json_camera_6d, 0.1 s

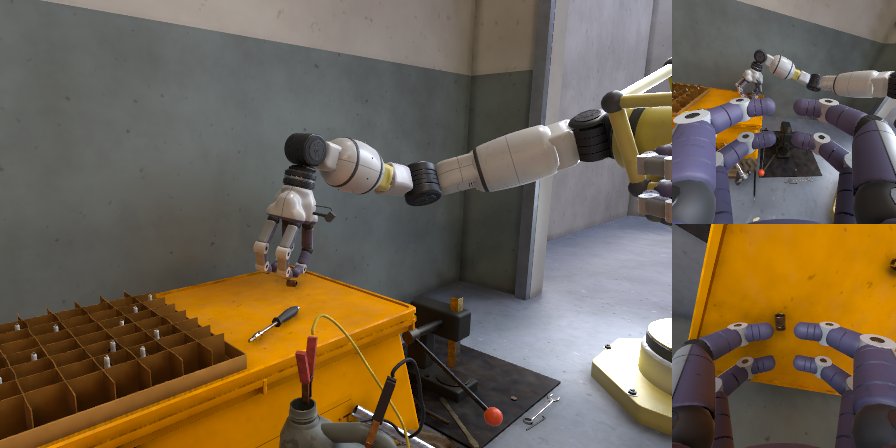R -146 136 1228, -20 98 4, -27 -2 -96, 29, tips 29 -27 211, 29 27 211, -29 27 210, -29 -27 210. L 486 -76 732, -56 -9 82, 81 -27 52, 25, tips 29 25 211, 29 -26 211, -29 -26 211, -29 26 211. Camera 675, 1 -98 -18
{"right": {"position": [-0.146, 0.136, 1.228], "rotation": [0.941, 0.205, -0.270, -0.272, -0.019, -0.962], "gripper": 0.029, "thumb": [0.029, -0.027, 0.211], "index": [0.029, 0.027, 0.211], "middle": [-0.029, 0.027, 0.210], "ring": [-0.029, -0.027, 0.210]}, "left": {"position": [0.486, -0.076, 0.732], "rotation": [-0.179, -0.959, -0.222, 0.807, -0.272, 0.524], "gripper": 0.025, "thumb": [0.029, 0.025, 0.211], "index": [0.029, -0.026, 0.211], "middle": [-0.029, -0.026, 0.211], "ring": [-0.029, 0.026, 0.211]}}

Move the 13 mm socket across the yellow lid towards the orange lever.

{"right": {"position": [-0.146, 0.152, 1.231], "rotation": [0.942, 0.199, -0.269, -0.268, -0.032, -0.963], "gripper": 0.022, "thumb": [0.029, -0.022, 0.211], "index": [0.029, 0.022, 0.211], "middle": [-0.029, 0.022, 0.210], "ring": [-0.029, -0.022, 0.210]}, "left": {"position": [0.485, -0.076, 0.732], "rotation": [-0.178, -0.959, -0.222, 0.809, -0.271, 0.522], "gripper": 0.025, "thumb": [0.029, 0.025, 0.211], "index": [0.029, -0.025, 0.210], "middle": [-0.029, -0.025, 0.210], "ring": [-0.029, 0.025, 0.210]}}
